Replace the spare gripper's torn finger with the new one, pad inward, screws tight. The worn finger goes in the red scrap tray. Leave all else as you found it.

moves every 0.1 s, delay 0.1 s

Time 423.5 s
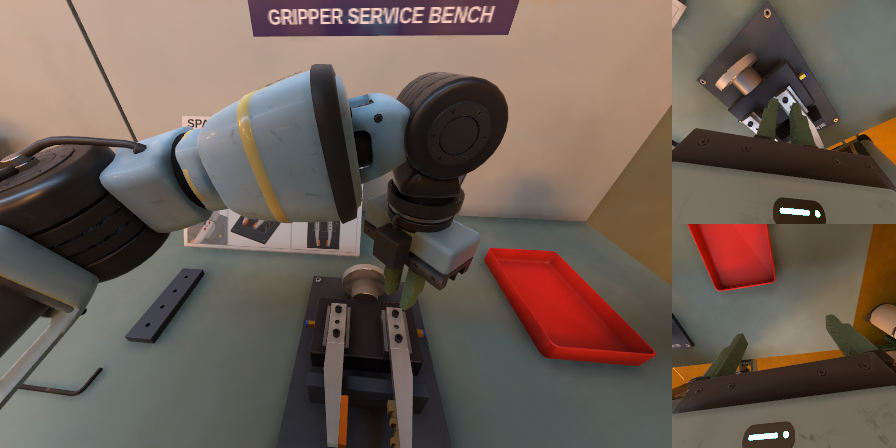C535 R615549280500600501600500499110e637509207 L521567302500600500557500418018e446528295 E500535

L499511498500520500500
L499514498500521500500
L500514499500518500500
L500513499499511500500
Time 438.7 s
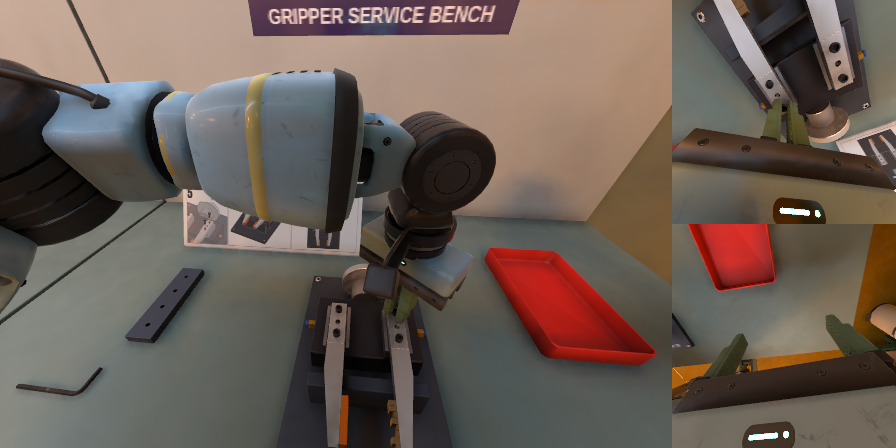C535 R615549280500600501600500499110e637509207 L520574301499600500425500566009e444513291 E500535

L500500501500441500500
L500500501500441500500e504483491
L500500501500441500500
L500500500500441500500e505483489
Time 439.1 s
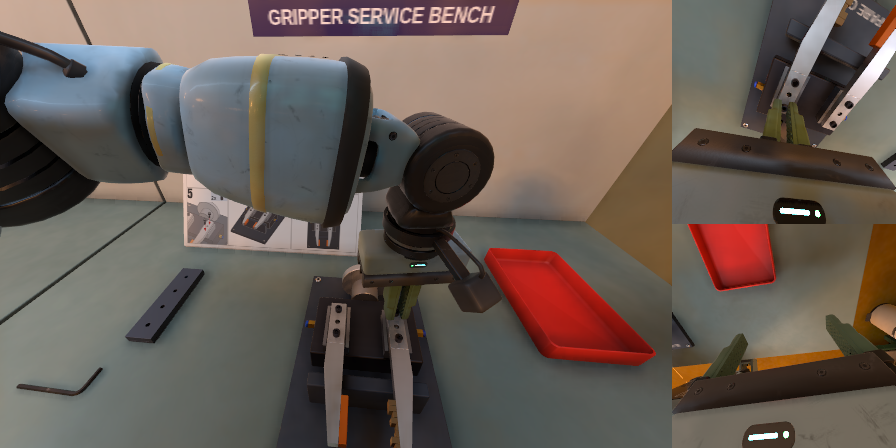C535 R615549280500600501600500499110e637509207 L520574301500600499402500482009e446507288 E500535

L500500500500441500500
L500500500500441500500
L500500500500445500500e508483488
L500500500500465500500
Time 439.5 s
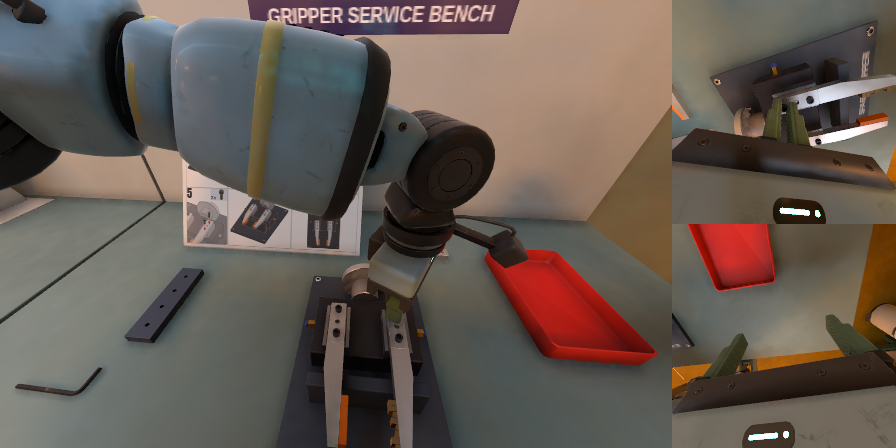C535 R615549280500600501600500499110e637509207 L520574301500600499452500412009e448500283 E500535

hold
hold
L500501500500500500500
hold
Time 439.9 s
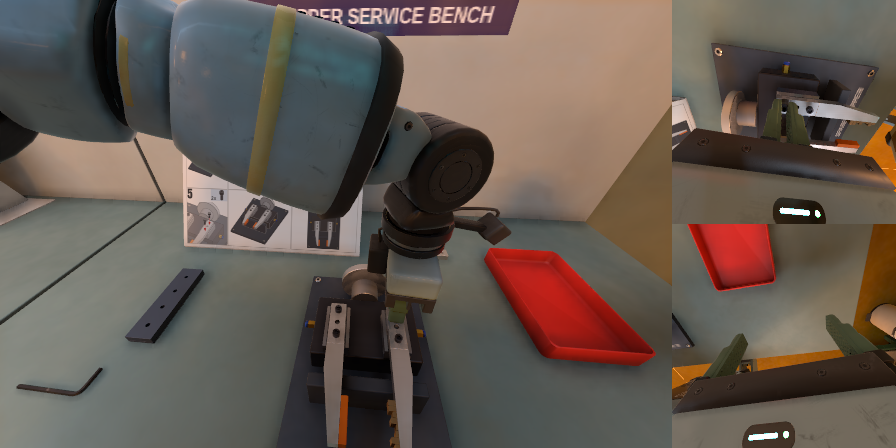C535 R615549280500600501600500499110e637509207 L520574301500600500481500402009e449497281 E500535

L500501500500504500510
L500501500500525500509e494516512
L500501500500547500500
L500500501501557500500
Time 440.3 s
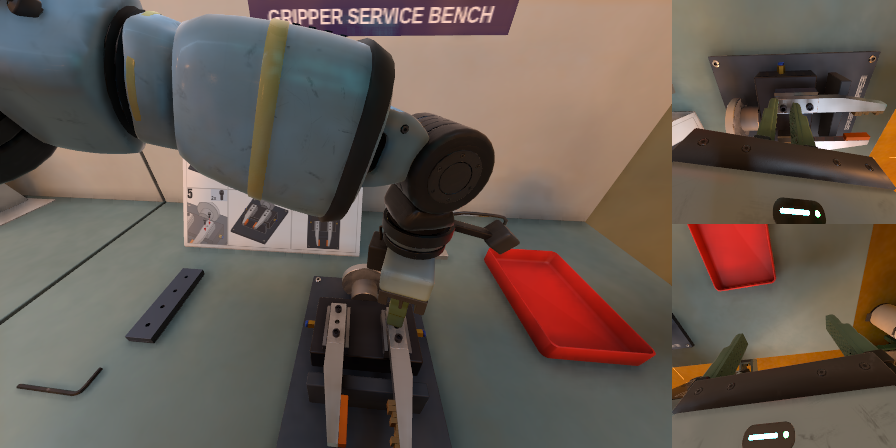C535 R615549280500600501600500499110e637509207 L520574301500600499457500410018e448500283 E500535

L500499501501559500500
L500500500500559501500e497516509
L500500500500559501500
L500500500500559500500e498514507
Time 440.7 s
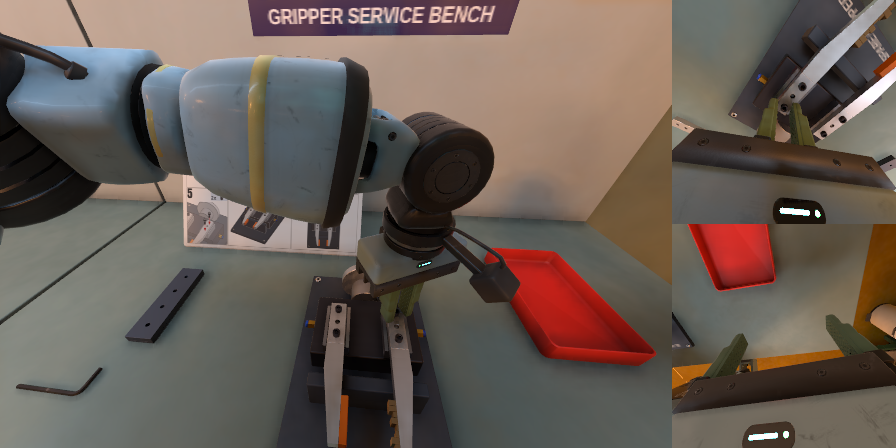C535 R615549280500600501600500499110e637509207 L520574301500600500403500477018e445509288 E500535

L500500500500559500500
L500500500500559500500e498511505
L500501500500559500500
L500500500501559500500
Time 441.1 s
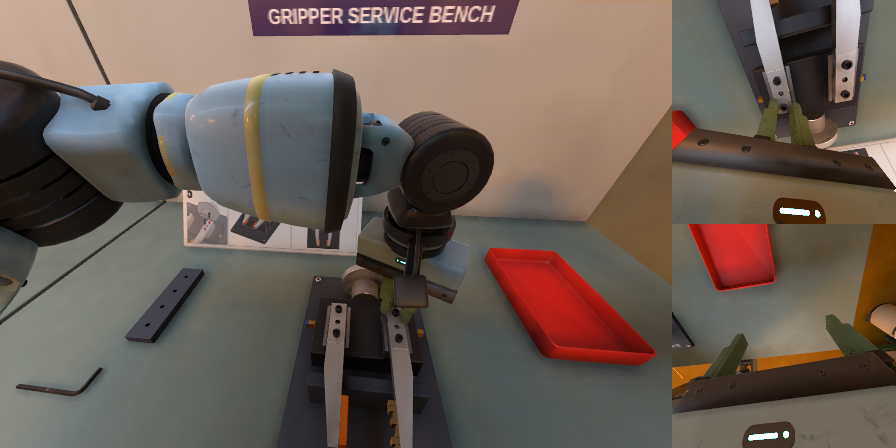C535 R615549280500600501600500499110e637509207 L520574301500600500421500561018e444515291 E500535

L500501500501559500500e499511504
L500500500500560500500
L500500500500559501500e501509503
L500500500500556500500e500503501
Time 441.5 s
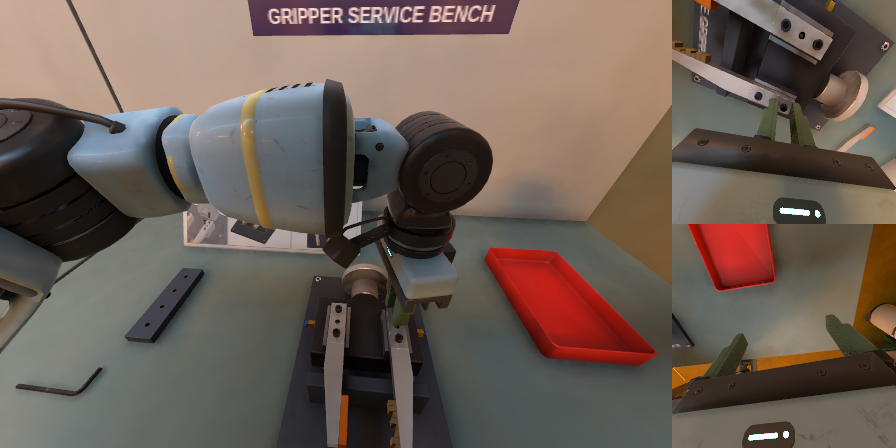C535 R615549280500600501600500499110e637509207 L520574301500600500499500600018e444520293 E500535

L500500500501553500500
L500500500501554500500
L500500500500557500500e501510503
L500501500500559500500
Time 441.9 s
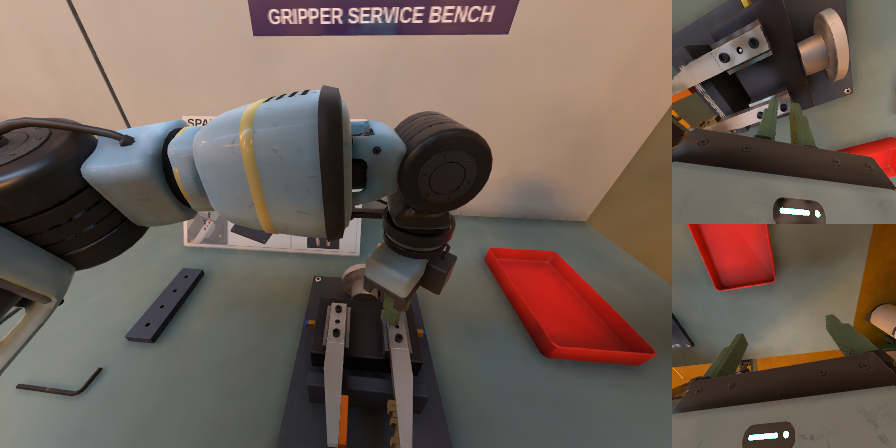C535 R615549280500600501600500499110e637509207 L520574301500600500573500568018e444523294 E500535

L500500500501559500500e502507502
L500500500501559500500
L500500500500559500500e500509502
L500501500500559501500
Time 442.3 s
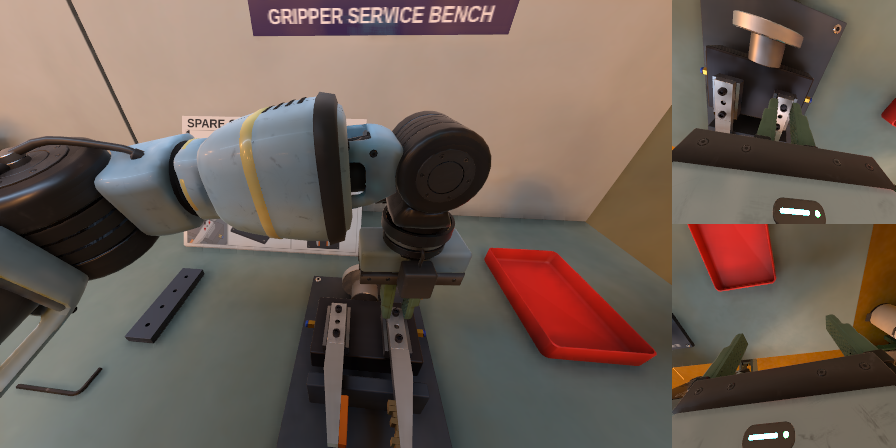C535 R615549280500600501600500499110e637509207 L520574301500600500599500486018e444527295 E500535

L500500500501559500500e500505501
L500500500500559500500
L500500500500558500500
L500500500500542500500
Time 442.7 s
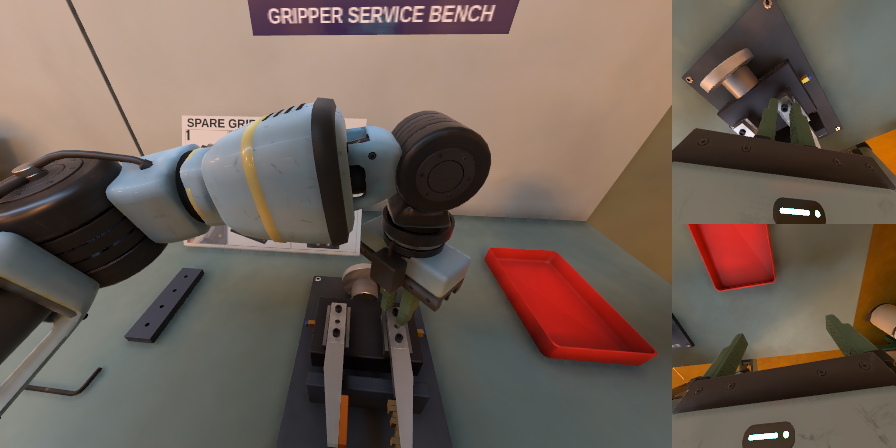C535 R615549280500600501600500499110e637509207 L520574301500600500551500414018e444530296 E500535

L500501500500518500500e500500500
hold
hold
L500500500500475500482
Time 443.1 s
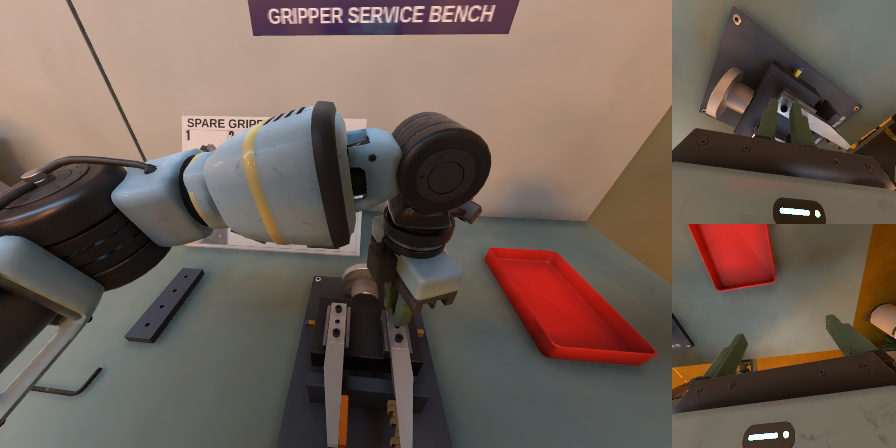C535 R615549280500600501600500499110e637509207 L521574301500600500527500404018e445531296 E500535

L500500500500450500500e500494499
L500500500500441500500
L500500500500441500500e499491498
L500500500500441500500
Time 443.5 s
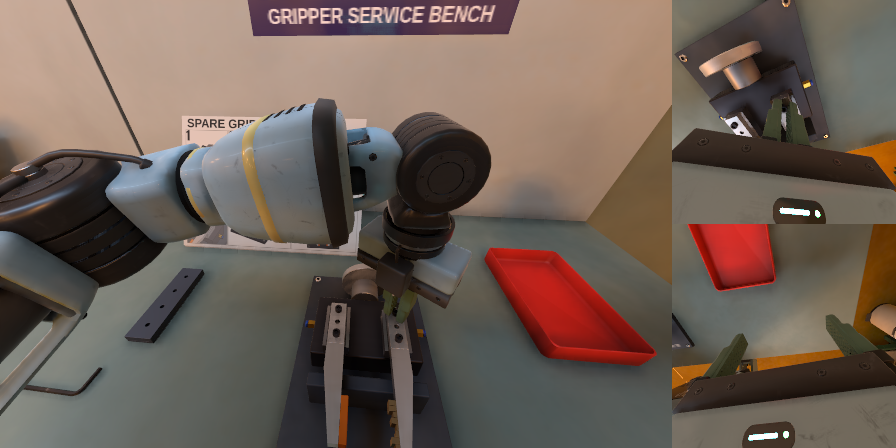C535 R615549280500600501600500499110e637509207 L521574301500600500583500444008e444530296 E500535

L500500500500441500500
L500500500499440500500e499491498
L500500500499440500500
L500500500500441500500e500488497
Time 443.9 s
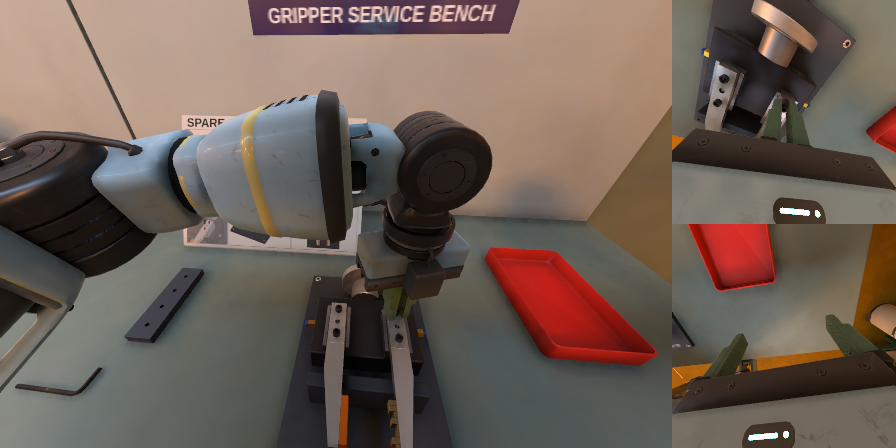C535 R615549280500600501600500499110e637509207 L520574301500600500595500530008e444526295 E500535

L500500500500441500500
L500500500500441500500
L501500500500441500500e501488496
L501500500500441500500
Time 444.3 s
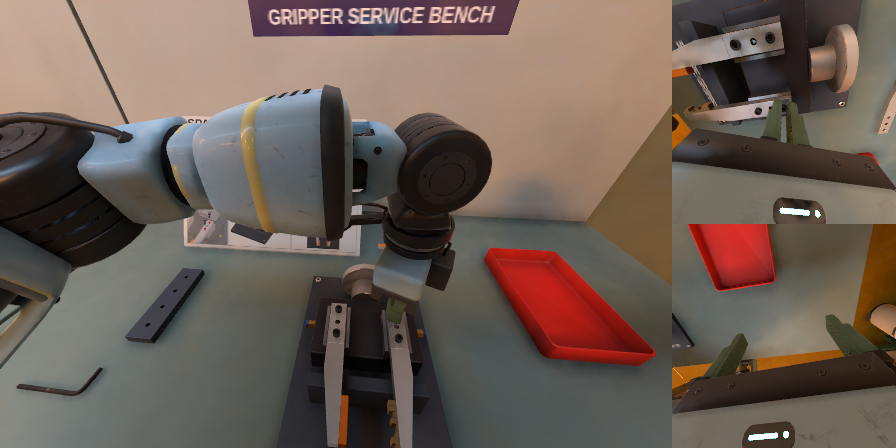C535 R615549280500600501600500499110e637509207 L520574301500600500537500593008e444522294 E500535

L501500500500441500500
L501500500500441499500e500489496
L501500500500441499500
L501500501500440500500e502486494
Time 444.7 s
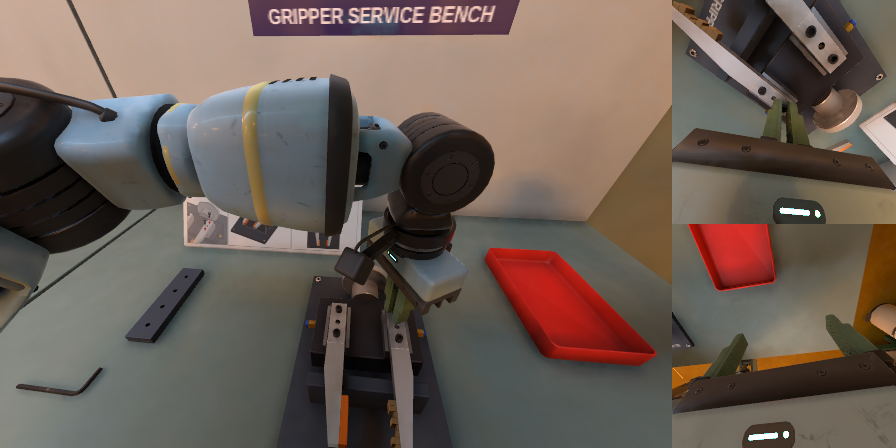C535 R615549280500600501600500499110e637509207 L520574301500600500451500587008e444517292 E500535

L501500501499440500500
L501500501500441499500e502485493
L501500501500441499500
L501500501500441500500e503485492
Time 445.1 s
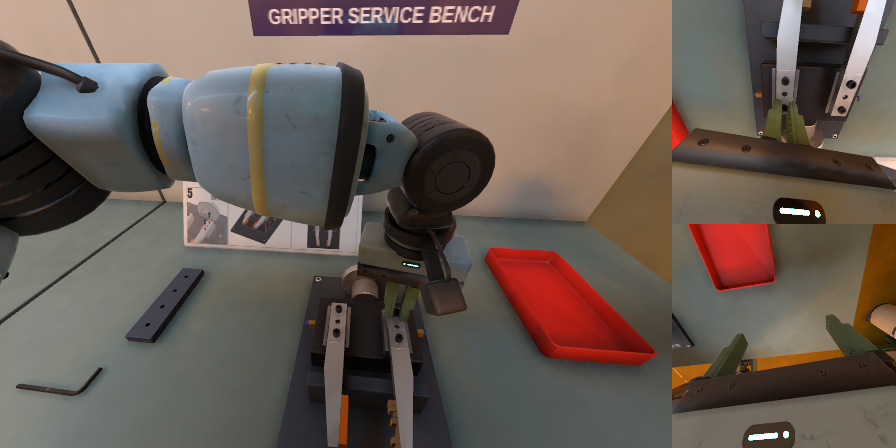C535 R615549280500600501600500499110e637509207 L520574301500600500401500516008e445511290 E500535

L500500501500441500500
L500500501500441500500e504482489
L500500501500441500500
L500500501500440500500
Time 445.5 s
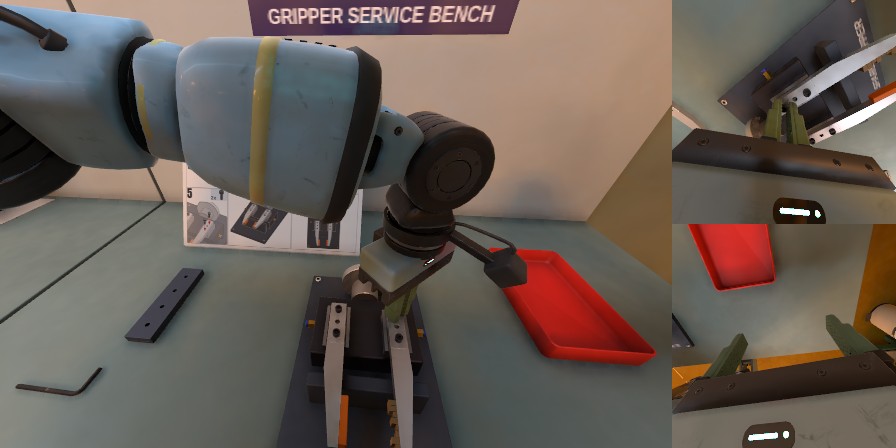C535 R615549280500600501600500499110e637509207 L520574301500600499426499433008e446504286 E500535

L500500501500445500500e507483488
L500500501501466500500
L500500500501488500500
hold
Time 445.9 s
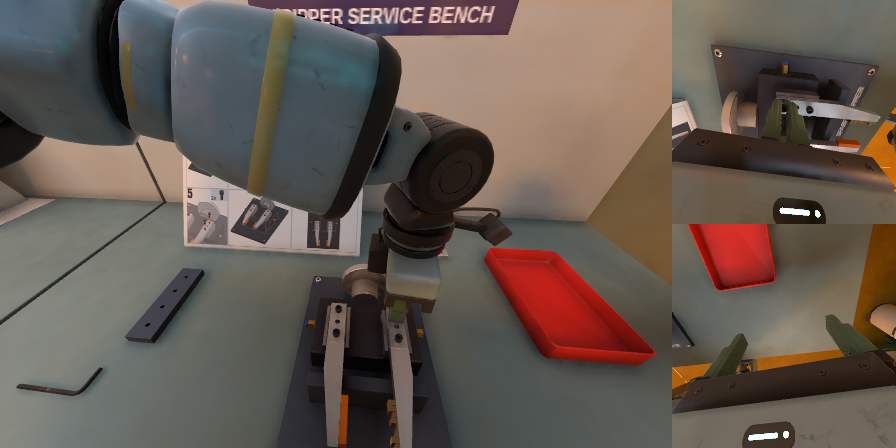C535 R615549280500600501600500499110e637509207 L520574301500600500481500402008e449498281 E500535

L500500500500500500500
L500500500500504500510
L500500500500525500500
L500500500500547501500e491524517
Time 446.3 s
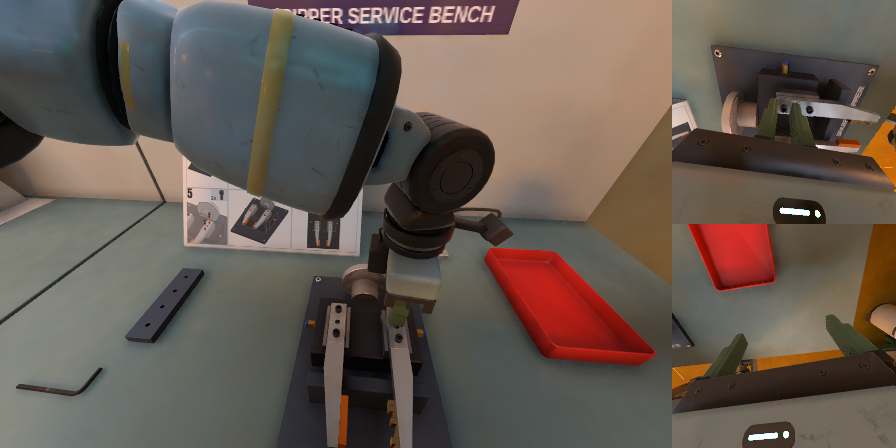C535 R615549280500600501600500499110e637509207 L520574301500600500474500403018e449498281 E500535

L500500501500557501500
L500500501500559500500e494520512
L500500500500559500500
L499501500500559500500e496515508
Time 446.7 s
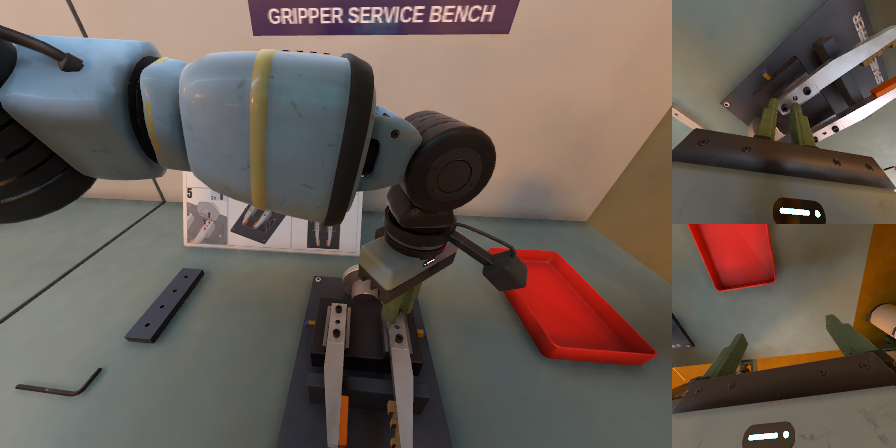C535 R615549280500600501600500499110e637509207 L521574301500600500410500456018e446507288 E500535

L499501500500559500500
L500500500501559500500e498513506
L501500500500559500500
L500500500500559500500e499512505
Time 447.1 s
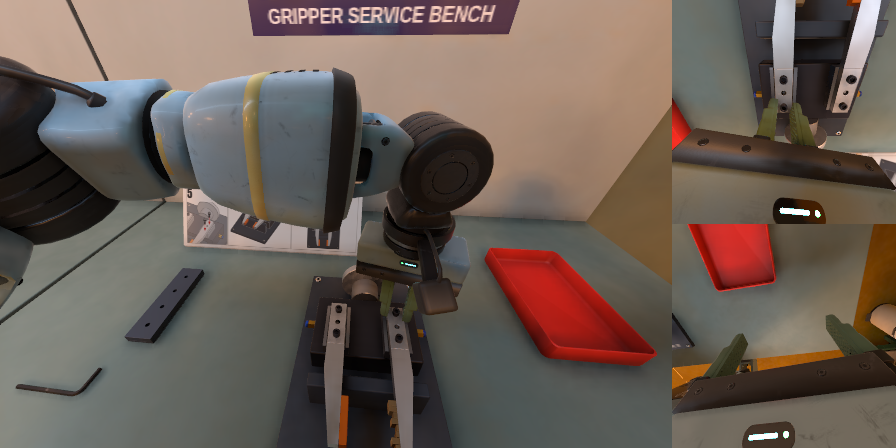C535 R615549280500600501600500499110e637509207 L520574301500600500409500542018e444514291 E500535

L500501500500559500500
L500500500501559500500e500511504
L500500500501557500500
L500500500500555500500e499506502
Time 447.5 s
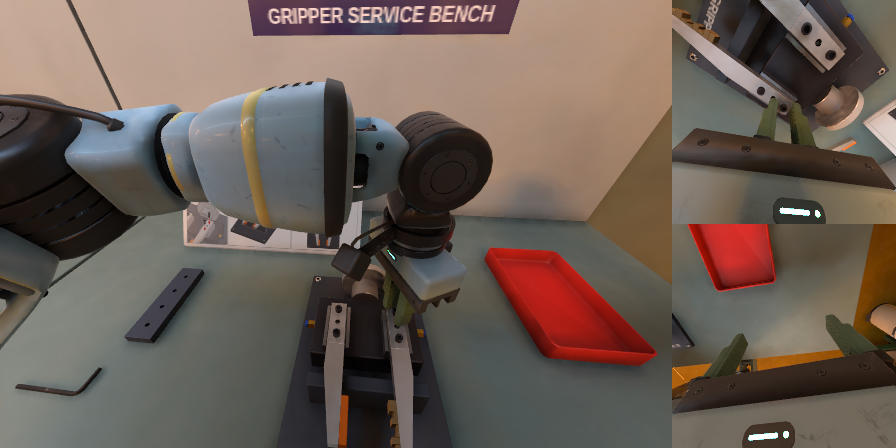C535 R615549280500600501600500499110e637509207 L520574301500600500476500597018e444519293 E500535

L500501500500556501500e502503501
L500500500501558500500
L500500499501559500500e501509503
L500500500500559500500
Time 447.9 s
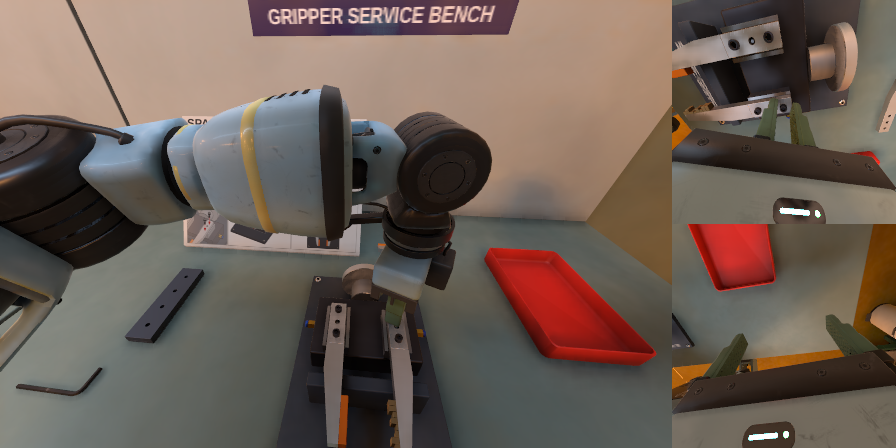C535 R615549280500600501600500499110e637509207 L520574301500600500557500582018e444523294 E500535

L501500500500559500500e501508502
L500501500500559500500
L500500500501559500500e502508502
L500500500501559500500
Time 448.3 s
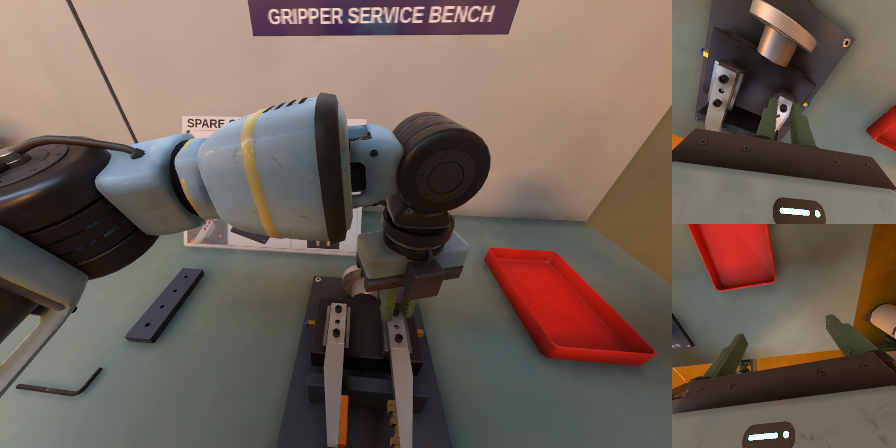C535 R615549280500600501600500499110e637509207 L520574301500600500600500507018e444527295 E500535

L500500500501560500500e500505501
L500501500500560500500
L500500500500559500500
L500500500500557500500e500506501
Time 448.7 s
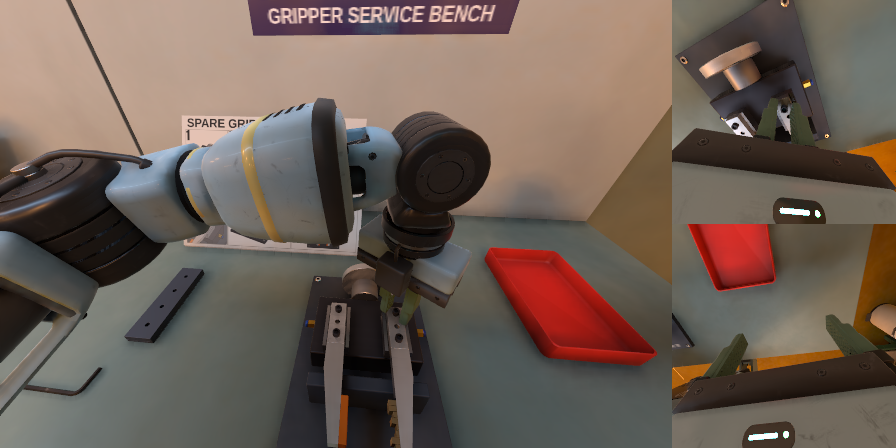C535 R615549280500600501600500499110e637509207 L520574301500600500567499426018e444530296 E500535

L499500500501539500500
L500500500500516500500
L500500500500503500500
hold
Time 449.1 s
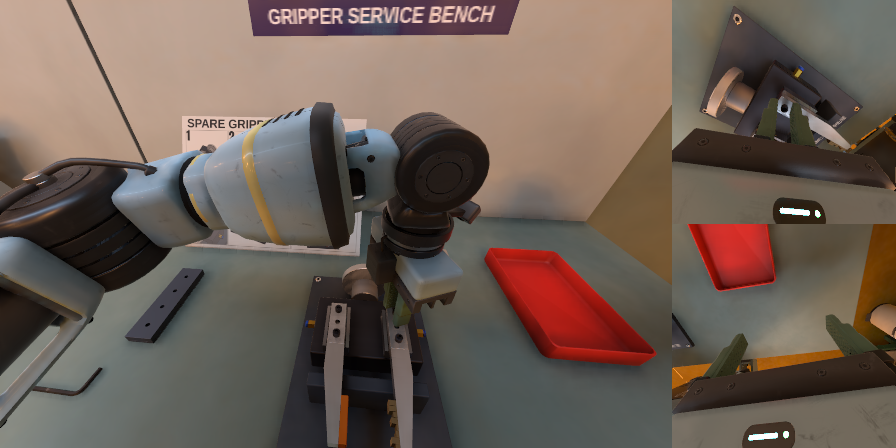C535 R615549280500600501600500499110e637509207 L520574301500600500526499404018e444532296 E500535

L500500500500498500482
L500500500500480500500
L500500500500456500500
L500500500500443500500e499493499
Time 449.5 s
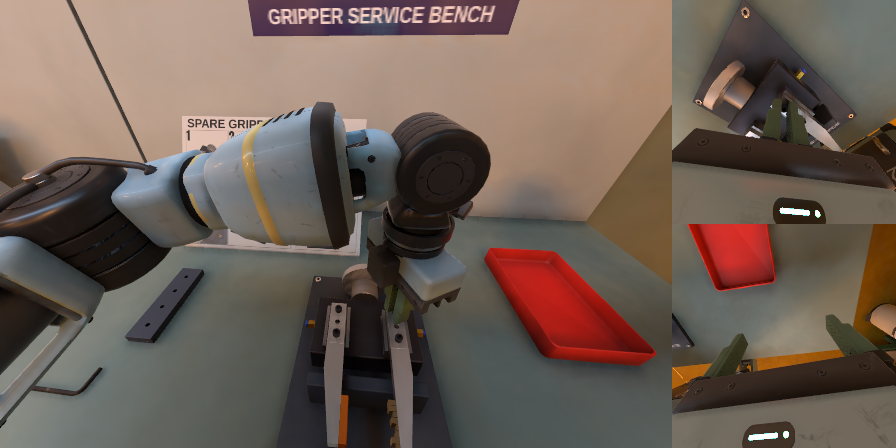C535 R615549280500600501600500499110e637509207 L520574301500600500547500412009e444532296 E500535

L500500500500441500500
L500500500499441500500e500490498
L500500500499441500500
L500500500500441500500
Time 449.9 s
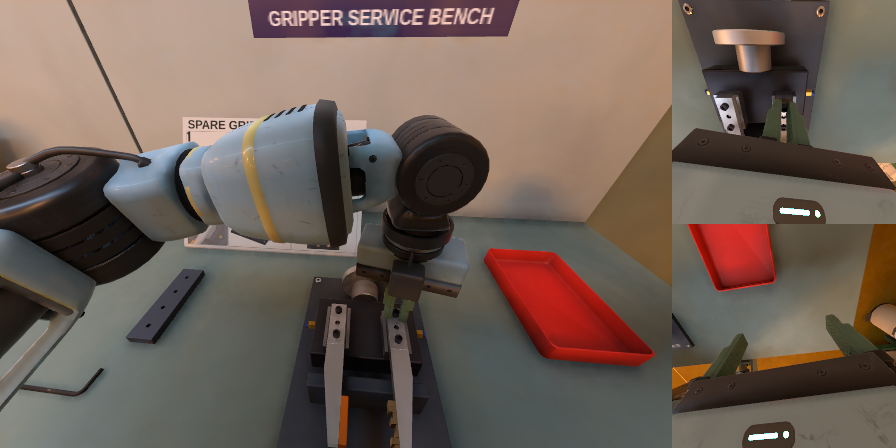C535 R615549280500600501600500499110e637509207 L520574301500600500598500481009e444529296 E500535

L500500500500441500500e500491498
L500500500500441500500
L500500500500441500500e500489497
L500500500500440500500
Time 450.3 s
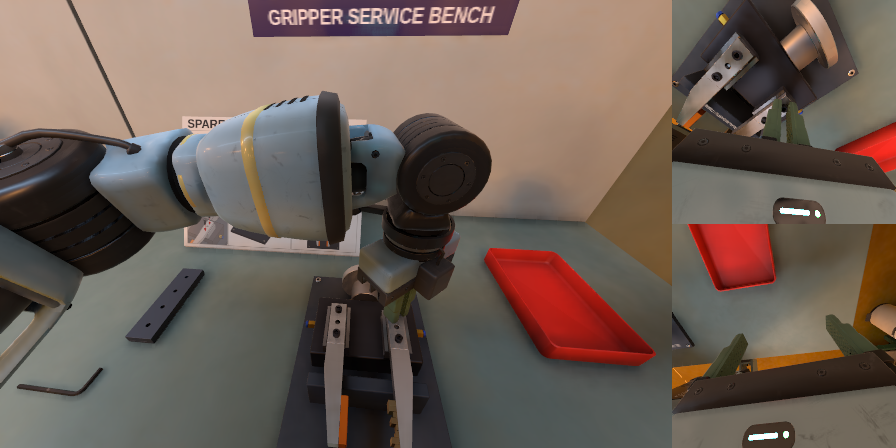C535 R615549280500600501600500499110e637509207 L520574301500600500577500564009e444525295 E500535

L500500500500440500500e501487496
L500500500499441500500
L500500500499441500500
L500500500500441500500e500489496
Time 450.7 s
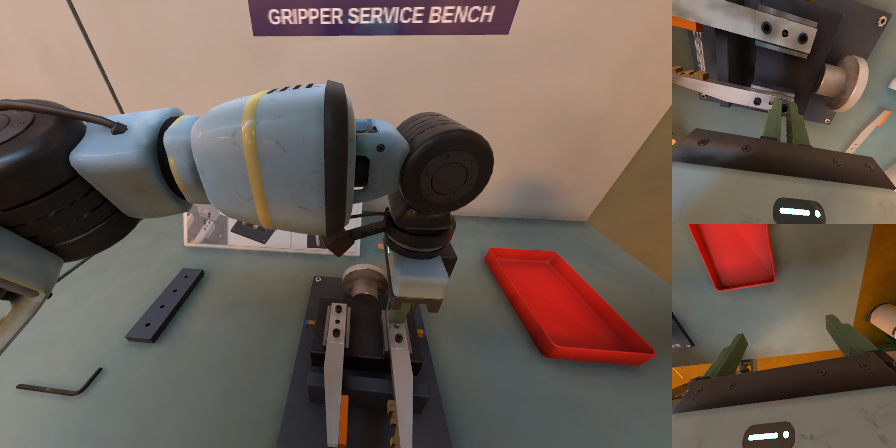C535 R615549280500600501600500499110e637509207 L520574301500600500497500600009e444520293 E500535

L500500500500441500500e502484494
L500500500500441500500
L500500500500441500500
L500500500500441500500e502487494
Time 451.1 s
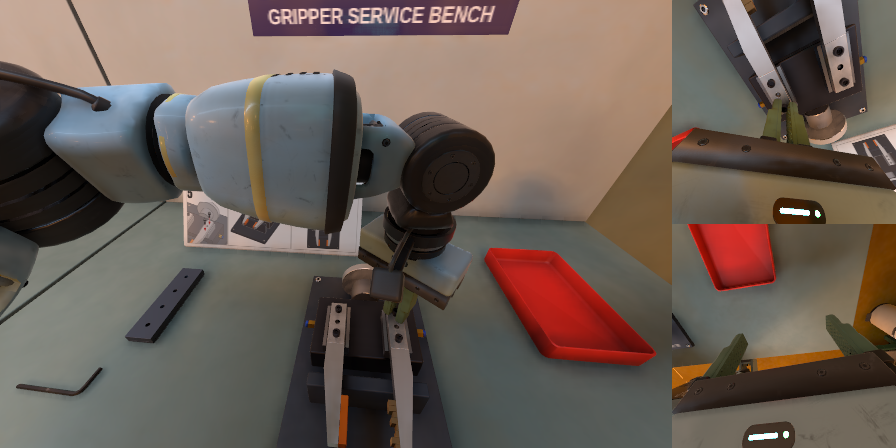C535 R615549280500600501600500499110e637509207 L520574301499600500420499561009e444515291 E500535

L500500500500440499500
L500500500500441499500e502484492
L500500500500441500500
L500500500500441500500e505483490
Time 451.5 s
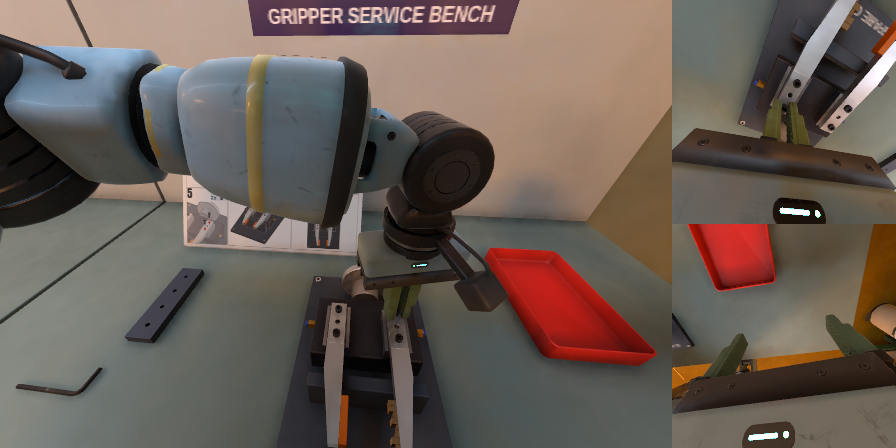C535 R615549280500600501600500499110e637509207 L520574301500600500403500476009e445509288 E500535

L500500500500441500500
L500500500500441500500e506483489
L500500500500443500500
L500500500500461500500
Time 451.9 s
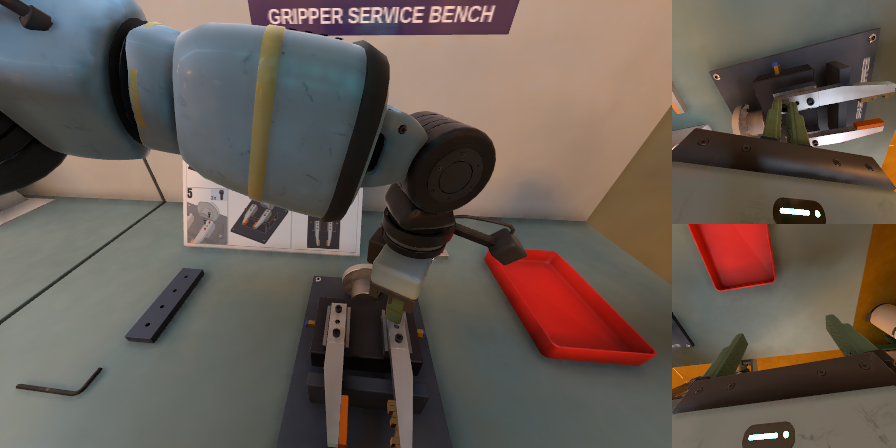C535 R615549280500600501600500499110e637509207 L520574301500600500458500409009e447502284 E500535

L500500500500484500500
hold
hold
L500500500500525500510e498506504
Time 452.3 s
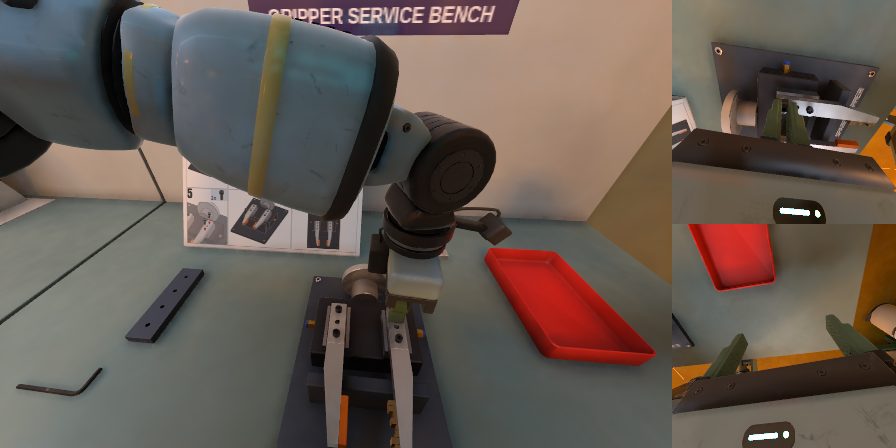C535 R615549280500600501600500499110e637509207 L520574301500600500482500402009e448499282 E500535

L500500500500550500509e492520514
L500500501500559500500
L500500501500559500500
L500500500500559500500
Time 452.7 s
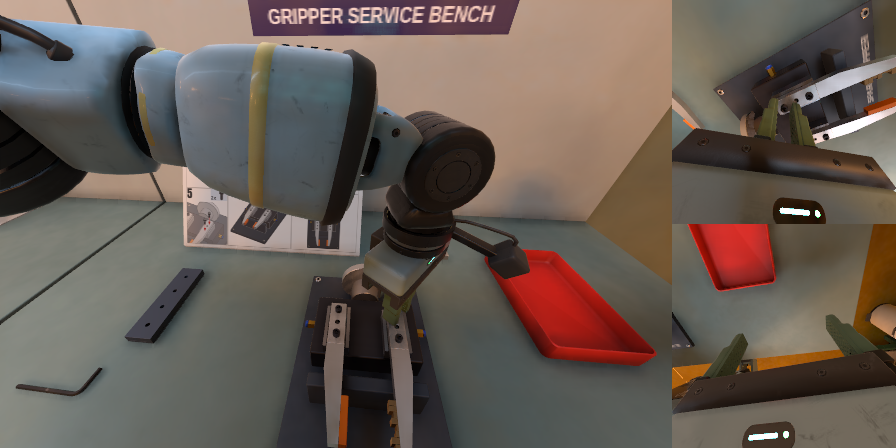C535 R615549280500600501600500499110e637509207 L520574301500600500422500437018e446506287 E500535

L500500500500559500500e497516508
L500501500500559500500
L500501500501559500500e499513506
L500500500501559500500
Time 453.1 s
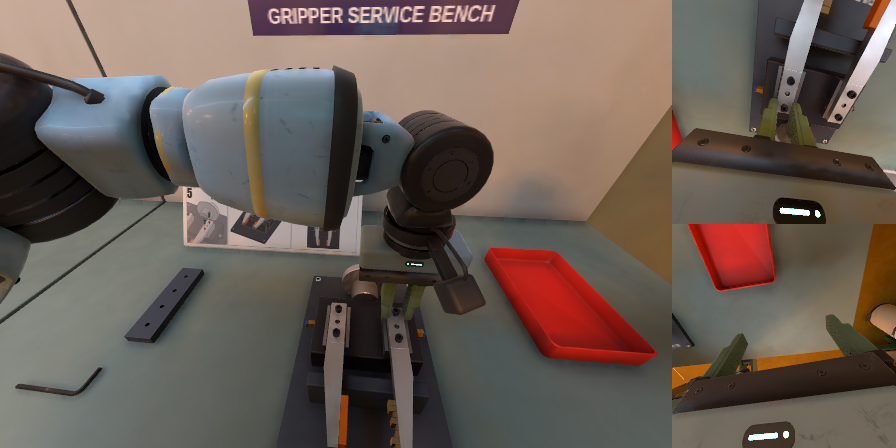C535 R615549280500600501600500499110e637509207 L520574301500600500402500521018e444513291 E500535

L500500500500559501500e501510504
L500500500500559501500
L500500500500559500500
L500501500500556500500e500509503
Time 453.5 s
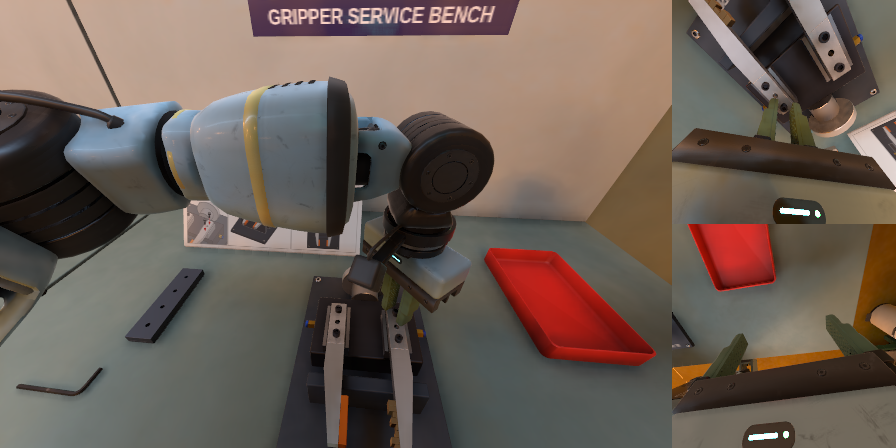C535 R615549280500600501600500499110e637509207 L520574301500600500455500589018e444519293 E500535

L500500500501553500500e500500500
L500499500501554500500
L500500500500557500500e501509503
L500501500500559500500
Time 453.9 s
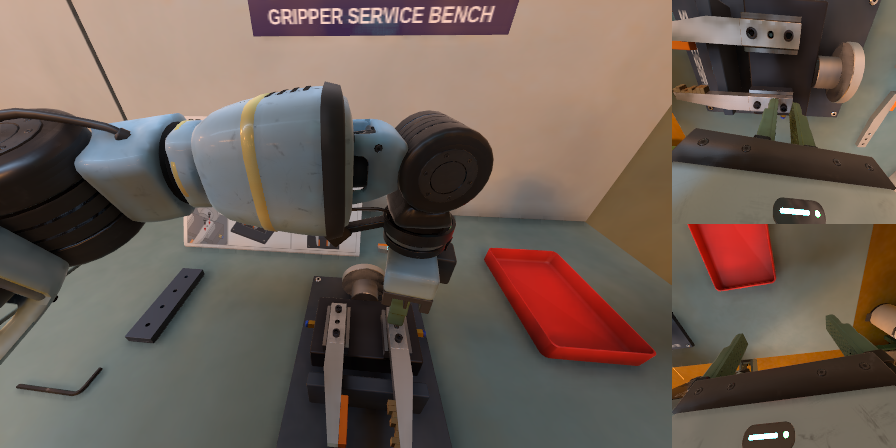C535 R615549280500600501600500499110e637509207 L520574301500600500536500593018e444522294 E500535

L500500500500559500500e499508502
L500500500501559500500
L500500500501559500500
L500500500500559500500e501508502
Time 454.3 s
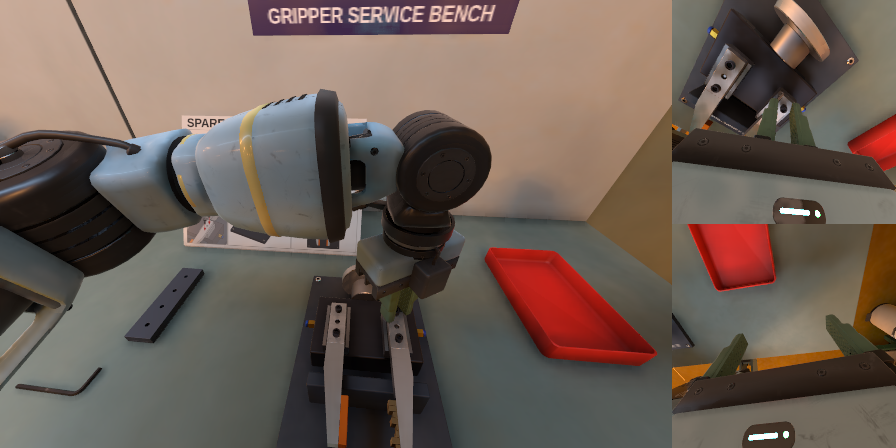C535 R615549280500600501600500499110e637509207 L520574301500600500595499530018e444526295 E500535

L500501500500559500500
L500500500501559500500e500505501
L500501500501559500500
L500499500500559500500
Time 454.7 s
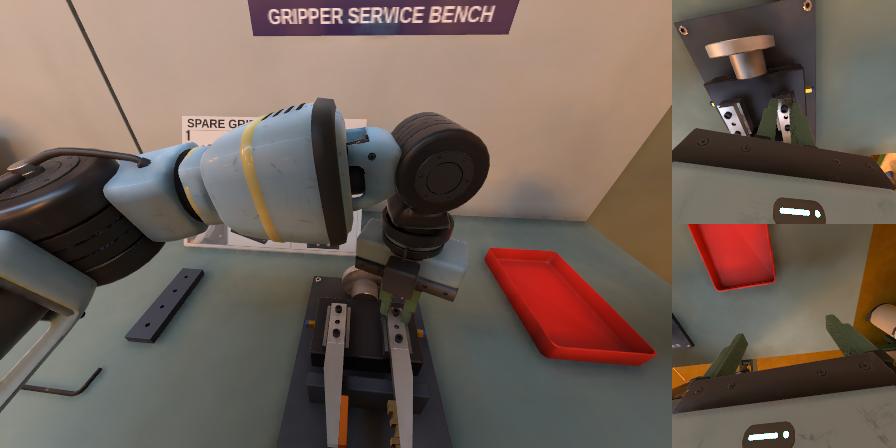C535 R615549280500600501600500499110e637509207 L520574301500600500583500445018e444529296 E500535

L500500500500558500500e501506501
L500501500501541500500
L500500500500518500500
hold
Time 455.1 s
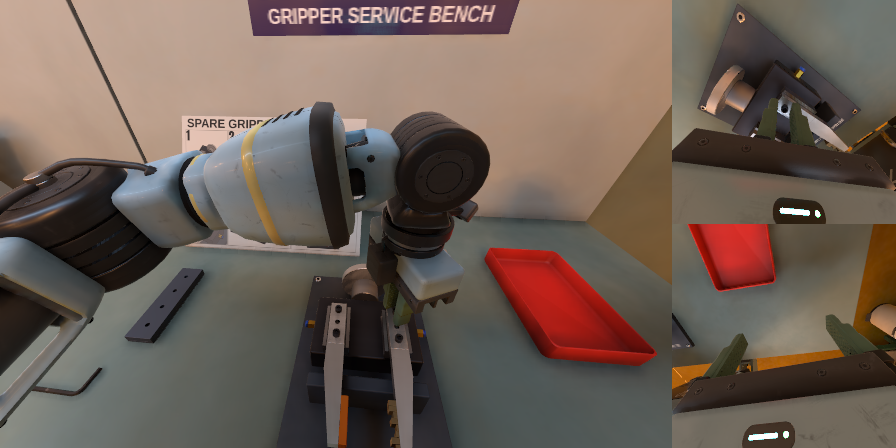C535 R615549280500600501600500499110e637509207 L520574301500600500528500404018e444532296 E500535

L500500500500500500500
L500500500500499500482
L500500500500482500500
L500500500500458500500
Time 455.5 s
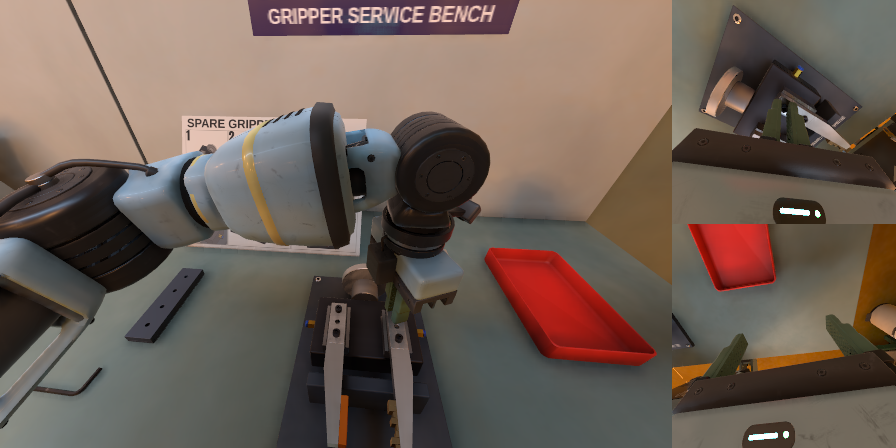C535 R615549280500600501600500499110e637509207 L520574301500600499530499405009e445532296 E500535

L500500500500444500500e500493499
L500500501500441500500
L500500501500441500500e499490498
L500500501500440500500
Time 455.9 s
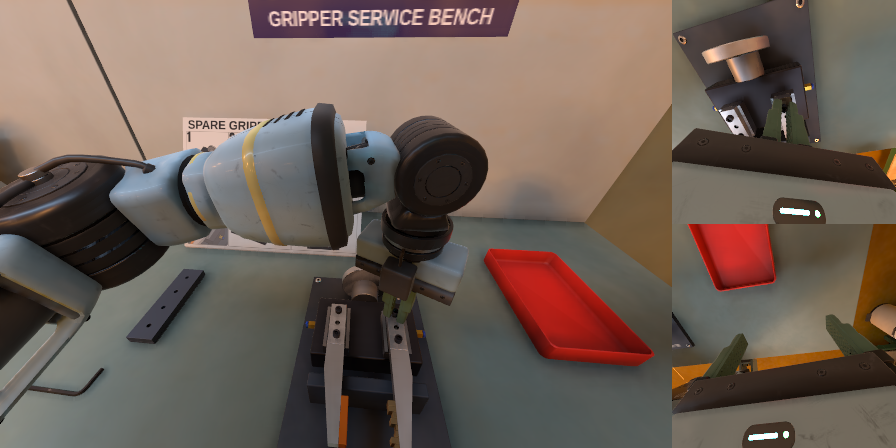C535 R615549281500600501600500499110e637509207 L520575301501600500590499457008e444531296 E500535

L500500501500441500500
L500500501500441500500e500491498
L500500501500440500500
L500500501500440500500e500488497
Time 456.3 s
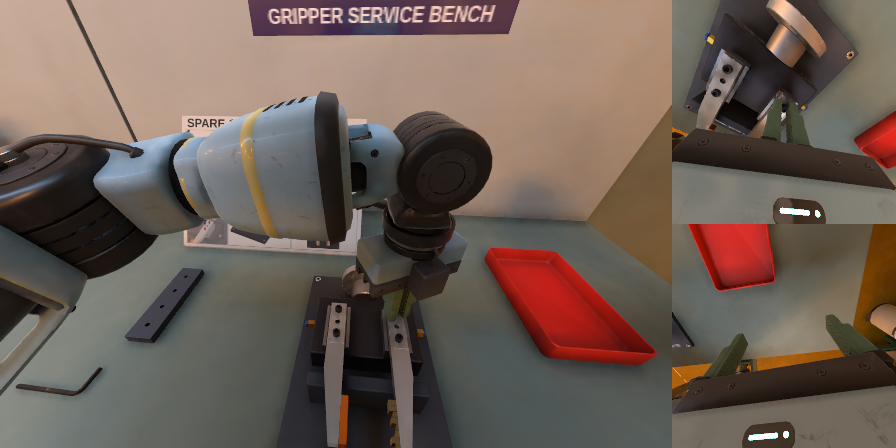C535 R615549280500600501600500499110e637509207 L520574301500600500590500544008e444527295 E500535

L500500501500441500500
L500500500500441500500e500490497
L500500500500441500500e500488496
L500500500500441500500
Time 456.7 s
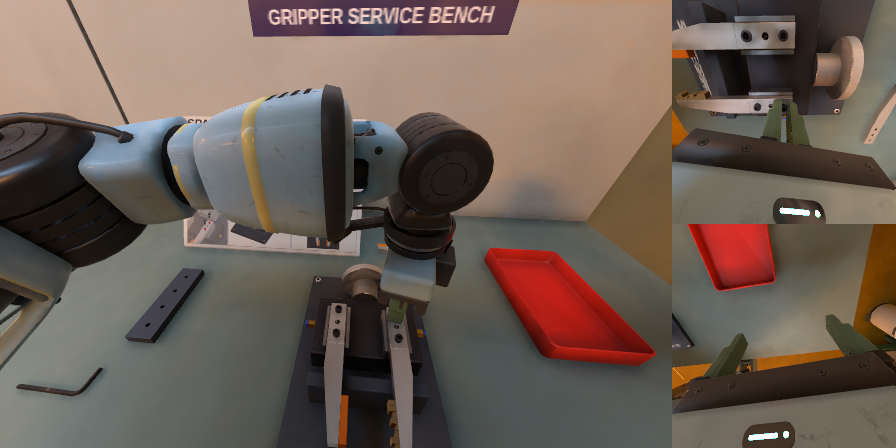C535 R615549280500600501600500499110e637509207 L520574301500600500522500598008e444522294 E500535

L500500500500441499500e500488496
L500500500499441499500
L500500500499441500500e501487495
L500500500500441500500
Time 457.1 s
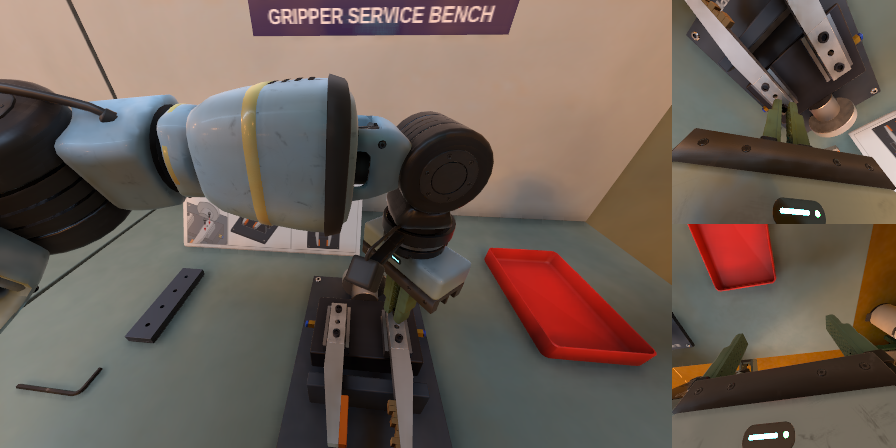C535 R615549280500600501600500499110e637509207 L520574301500600500438500578008e444517292 E500535

L500500500500440500500e502486494
L500500500500441500500
L500500500500441500500e503486493
L500500500500441499500
